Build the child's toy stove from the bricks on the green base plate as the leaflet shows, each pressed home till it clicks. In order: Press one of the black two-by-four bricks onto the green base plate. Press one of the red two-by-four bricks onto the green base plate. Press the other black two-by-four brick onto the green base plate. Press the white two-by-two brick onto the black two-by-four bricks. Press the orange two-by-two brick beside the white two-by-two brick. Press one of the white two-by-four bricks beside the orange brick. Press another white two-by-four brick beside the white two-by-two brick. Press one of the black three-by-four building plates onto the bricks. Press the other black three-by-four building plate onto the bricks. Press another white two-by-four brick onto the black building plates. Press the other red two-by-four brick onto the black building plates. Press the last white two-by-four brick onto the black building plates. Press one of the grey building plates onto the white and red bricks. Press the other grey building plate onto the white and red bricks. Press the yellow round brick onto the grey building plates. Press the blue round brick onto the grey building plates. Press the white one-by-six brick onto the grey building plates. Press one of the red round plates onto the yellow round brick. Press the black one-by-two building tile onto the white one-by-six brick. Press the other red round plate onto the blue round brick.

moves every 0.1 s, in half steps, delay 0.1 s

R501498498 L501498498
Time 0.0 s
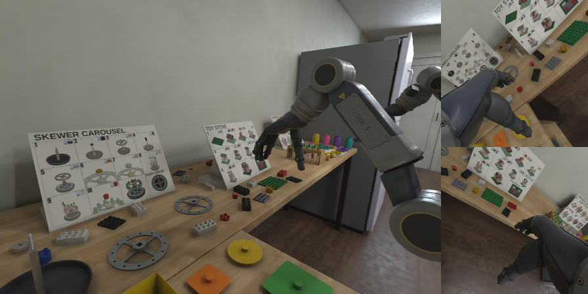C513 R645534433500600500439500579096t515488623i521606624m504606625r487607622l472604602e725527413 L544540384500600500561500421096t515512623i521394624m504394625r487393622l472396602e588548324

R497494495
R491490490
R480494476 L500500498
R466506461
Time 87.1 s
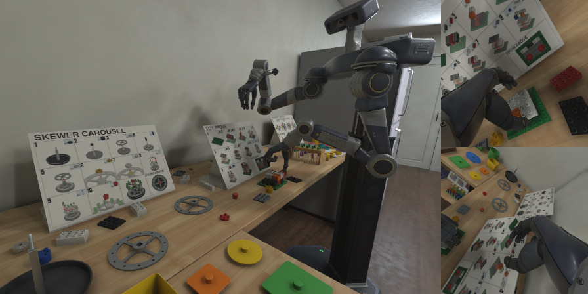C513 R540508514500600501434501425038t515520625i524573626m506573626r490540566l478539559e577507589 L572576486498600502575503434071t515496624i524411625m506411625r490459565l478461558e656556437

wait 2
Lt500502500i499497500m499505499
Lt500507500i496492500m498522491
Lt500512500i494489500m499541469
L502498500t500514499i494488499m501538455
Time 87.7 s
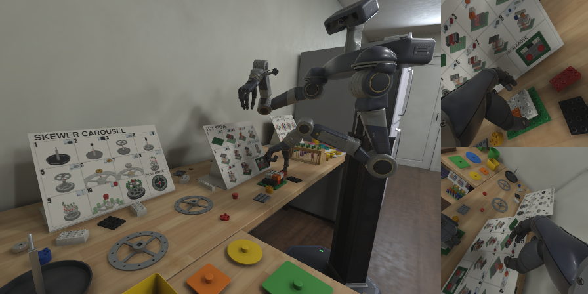C513 R540508514500600501434501425038t515520625i524573626m506573626r490540566l478539559e578507589 L572576486499600502575503434071t515498624i523407626m505418623r490460566l479460559e656556437

Li495492498m502522461
Lm501506479
Lm500501493
hold
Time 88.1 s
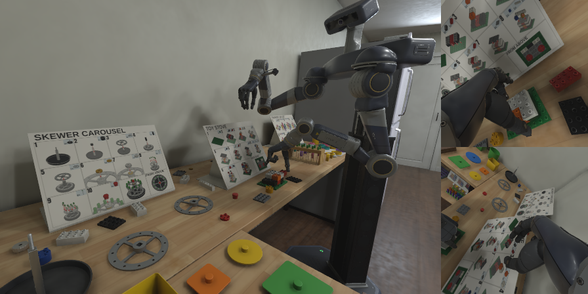C513 R540508514500600501434501425038t515520625i524573626m506573626r490540566l478539559e578507589 L572576486499600502575503434070t515511623i516397625m506456577r490460566l479460559e656556437

Lm500500499
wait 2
L502496500
L502492500t500496501i500502500
L501504498498500499500t500491501i500505500
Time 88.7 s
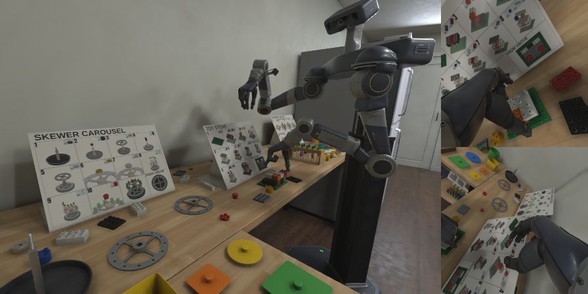C513 R540508514500600501434501425038t515520625i524573626m506573626r490540566l478539559e578507589 L572576486499600502575503434070t515512623i515398625m506456575r490460566l479460559e656556437

L499524496495500497500t500491501
L499524496t500493500
Lt500494500
Lt500494500
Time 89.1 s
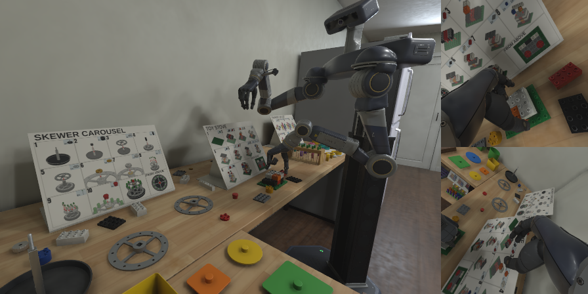C513 R540508514500600501434501425038t515520625i524573626m506573626r490540566l478539559e578507589 L572579486500600500575500434056t515502624i516406627m506456575r490460566l479460559e655556437

Lt500494498i500492498
Lt500494494
L502500500t500495493
Lt500497494
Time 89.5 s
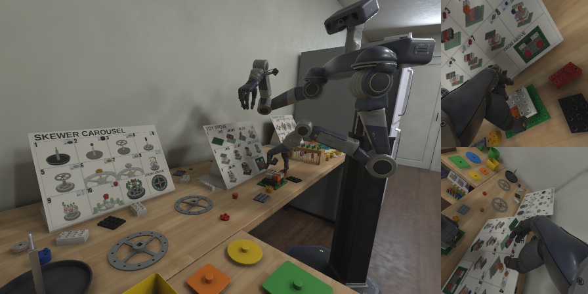C513 R540508514500600501434501425038t515520625i524573626m506573626r490540566l478539559e578507589 L572579485500600500575500434050t516493621i515400626m506456575r490460566l479460559e656556437

L501500498500500498500t500495491
L501500498t500494491
L502502500t500493491
Lt501494495
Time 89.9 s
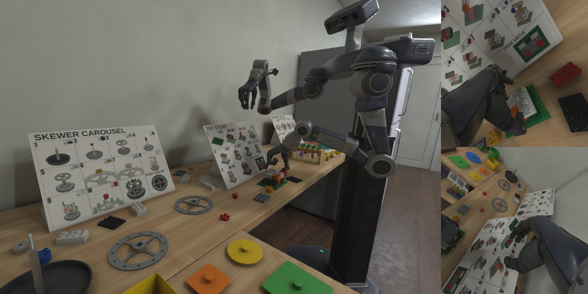C513 R540508514500600501434501425038t515520625i524573626m506573626r490540566l478539559e578507589 L572580485501600500575499434044t516487610i515399625m506456575r490460566l479460559e655556437

Lt501490497
L502500500t501493499
hold
L502502500
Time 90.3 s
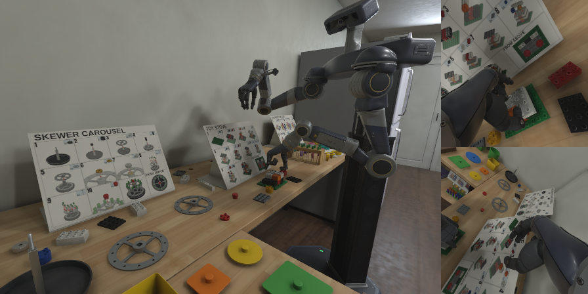C513 R540508514500600501434501425038t515520625i524573626m506573626r490540566l478539559e578507589 L572580485501600500575499434035t517477606i515399625m506456575r490460566l479460559e655556437

hold
hold
L501502498t499503500i499502501
Lt499505500i499499500
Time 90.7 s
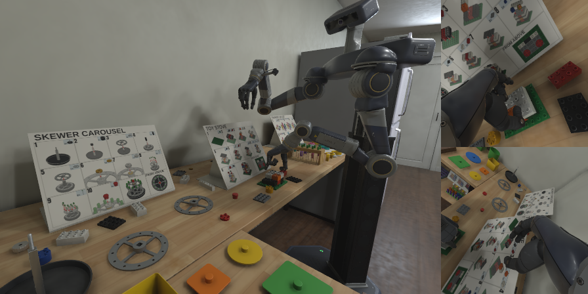C513 R540508514500600501434501425038t515520625i524573626m506573626r490540566l478539559e578507589 L572580486501600500575499434034t517477606i515399625m506456575r490460566l479460559e655556437

L502502500t499500500i500503500
Lt500498500i500503500
L502502500i500502500
hold
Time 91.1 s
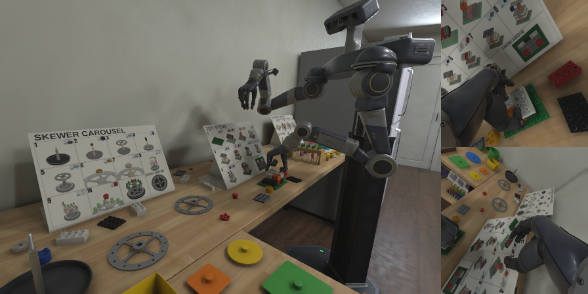C513 R540508514500600501434501425038t515520625i524573626m506573626r490540566l478539559e578507589 L572581485501600500575499434032t516478606i515406627m506456575r490460566l479460559e656556437

L502502500i500496498
L502502500t500504500i500496498
L502502500t500505500i500496498
L502502500t500502500m500500499
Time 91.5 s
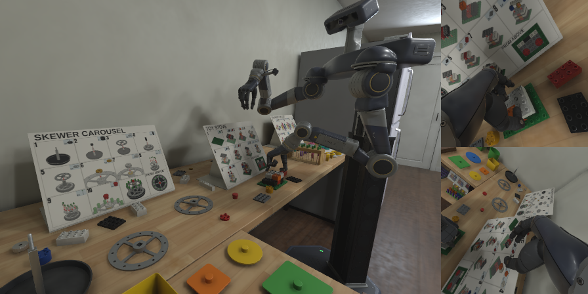C513 R540508514500600501434501425038t515520625i524573626m506573626r490540566l478539559e578507589 L572581485501600500575499434033t516479606i515407627m506456574r490460566l479460559e656556437

L501504498t500497499i500501500m500500497r500500498l500500498
Lt500493498i500507501r500500497
L502502500m500500497l501500497
L502502500i500503500m500500497r500500497
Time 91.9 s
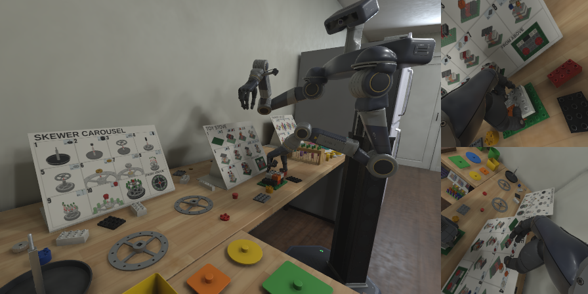C513 R540508514500600501434501425038t515520625i524573626m506573626r490540566l478539559e578507589 L572582485501600500575499434027t516476605i515414628m506456572r490460564l479460557e656556437

L502504500m500500497r500500497l501499498
L502506500m500500497r500500497l500500498
L502508500t501499501m500500497r500500497l500500498
L502510500t501498500i500498499m500500497r500500497l500500498
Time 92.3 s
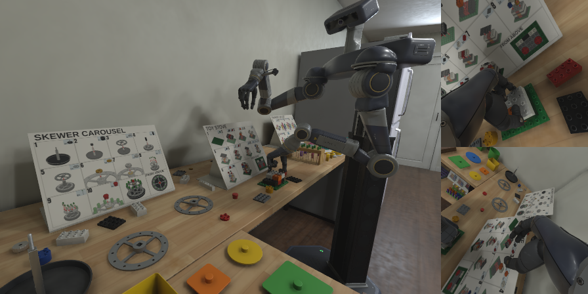C513 R540508514500600501434501425038t515520625i524573626m506573626r490540566l478539559e578507589 L572583485501600500575499434022t516474605i515419629m506456568r490460560l479460555e657556437

L501514498m500500497l500499498
L501514498m500500497r499499498l500499498
L501518498t500502501i500490498m500499498
L501524498t500502502m500499501r499498500l500500501
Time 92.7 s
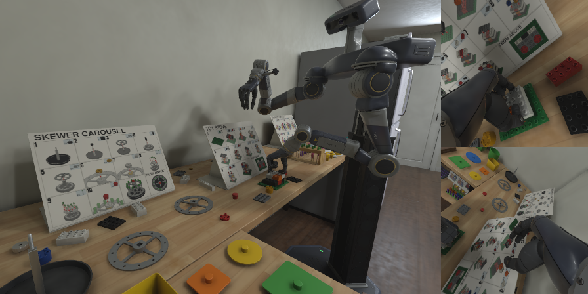C513 R541508514500600501434501425038t515520625i524573626m506573626r490540566l478539559e578507589 L572585486500600500575500434021t517473603i516419629m506456564r490459558l479459552e658555437

L501526498m500500502r500499502
L502524500t500501503i500495499
Lt500500503i500498499r500500501
Li500499499r500500499
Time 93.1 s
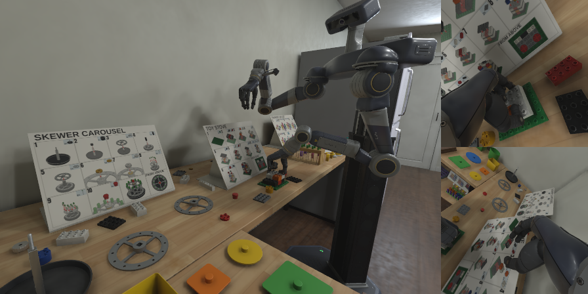C513 R541508514500600501434501425038t515520625i524573626m506573626r490540566l478539559e578507589 L572586485500600500576500435023t516473602i516415628m506456566r490458559l478459553e658555437

Lt502499503i500500499m500500499r500499499l500500499
Lt502499503i500500499r500499498
L501516498t502498503i500500499m500499498l500499499
L502504500m500499498r500499498l500499499
L502498500
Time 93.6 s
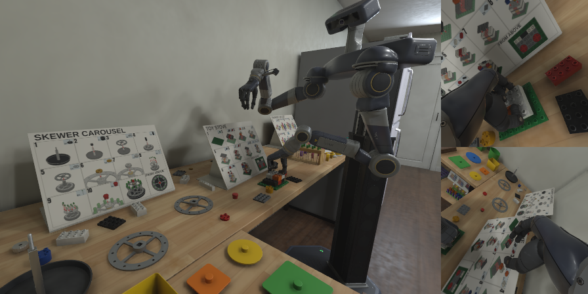C513 R541508514500600501434501425038t515520625i524573626m506573626r490540566l478539559e578507589 L572585485501600499576499434021t516473603i516418629m506456565r490458558l478459552e657555437

L502492500l500500499
L502492501500500502500
L499496506t500499500i500497499
L499504504i500496499
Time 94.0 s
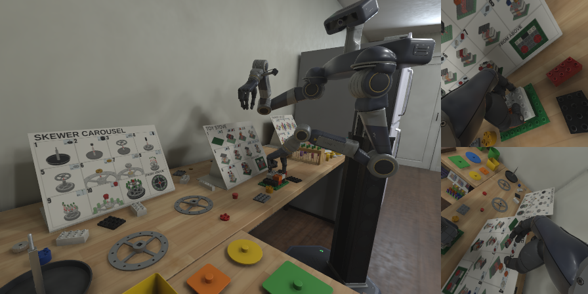C513 R540508514500600501434501425038t515520625i524573626m506573626r490540566l478539559e577507589 L572584486501600499575499434018t517471605i516421629m506455563r490457556l478458551e657556437

L500512502t500500501i499481496m500501511r500503510l501502509
L500516500t500499501
L502520500m500501509
L502526500t501498503
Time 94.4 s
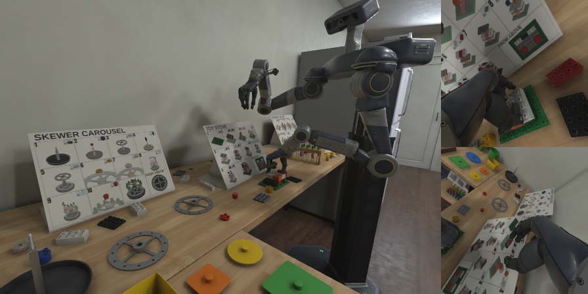C513 R541507514500600501434501425038t515520625i524573626m506573626r490540566l478539559e577507589 L572585486500600500576500434023t517471604i515411628m506456571r490460564l479461558e657555436

L500532500t501498503i500495498
Lt501499504
L500530498t502500505i500491498
Lt502504505i500495499l500500499
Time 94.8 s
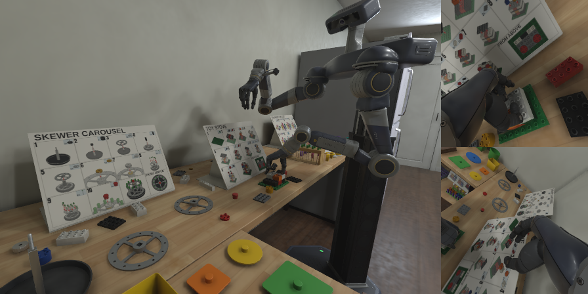C513 R541507514500600501434501425038t515520625i524573626m506573626r490540566l478539559e578507589 L572586486500600499576500435023t516470601i515407627m506457574r490460566l479461560e657555436

Lt502501504i500502501m500500498r500500498l500500498
L502530500t501498502i500511502m500500497r500500497l501500497
Li500511502m500500497r500500497
Lt502497502m500500497r500500497l501499497
